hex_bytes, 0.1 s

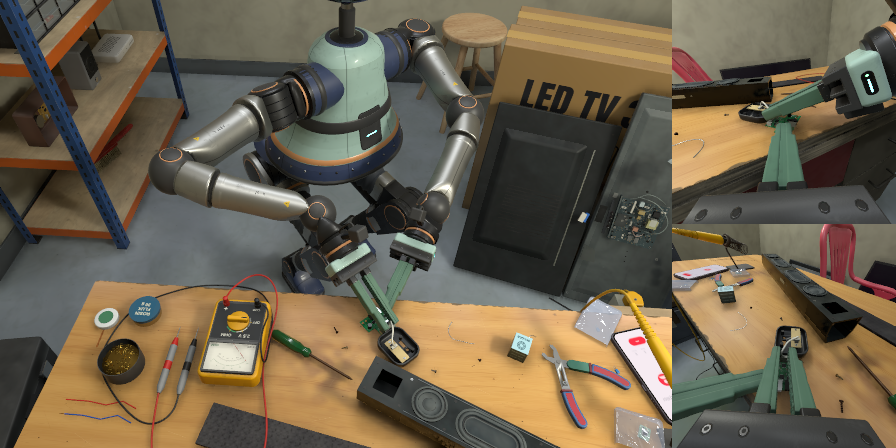R 91 767 471, 54 47 -70, -79 0 -61, 11. L 97 779 517, -45 20 -87, -89 -1 46, 0. Camera 1521, 0 74 68, 100 0 0

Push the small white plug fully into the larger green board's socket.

801809802800800800E90800800800800800800FBA
